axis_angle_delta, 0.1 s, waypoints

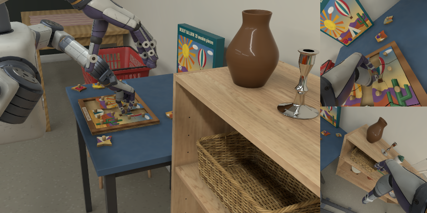R 277 -332 419, 0 0 -100, 100 0 0, 96, tips 15 -12 123, 21 106 124, 4 106 125, -13 107 122, -28 104 102. L 450 251 33, 0 0 -100, -98 -19 0, 2, tips 15 -34 124, 16 -58 125, 6 -45 63, -11 -43 56, -22 -42 51. Camera 108 -967 624, 34 84 -42, 93 -37 0

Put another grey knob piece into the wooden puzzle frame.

right position: 0.0 -0.1 0.0; rotation: 0.00 0.05 -1.00 0.3; thumb: 0.0 0.0 0.0; index: 0.0 0.0 0.0; ring: 0.0 0.0 0.0
left position: 0.0 0.0 0.0; rotation: -0.14 0.22 0.96 0.4; gripper: 0.0; thumb: 0.0 0.0 -0.1; index: -0.1 0.0 0.0; middle: 0.0 0.0 0.0; ring: 0.0 0.0 0.0; little: 0.1 0.0 0.0
